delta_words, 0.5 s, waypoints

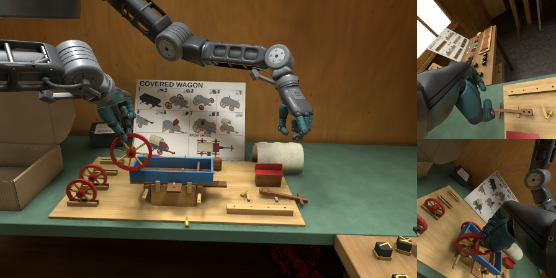R -195 260 674, 26 95 15, -3 -15 99, 3, tips 14 35 124, 23 51 126, 6 54 125, -10 43 55. L 231 294 759, -1 100 -2, -41 1 91, 11, tips 17 -29 106, 18 -65 107, 6 -43 74, -10 -40 66. Base. Camera 1308, 1 37 93, 100 -3 0

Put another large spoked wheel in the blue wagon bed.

R right 27 down 82 near 54 tipaway 0 close 3t506522492i498493496m499493497r500500500 L right 0 close 1t500500500i500500500m500500500r500500500 B500500500
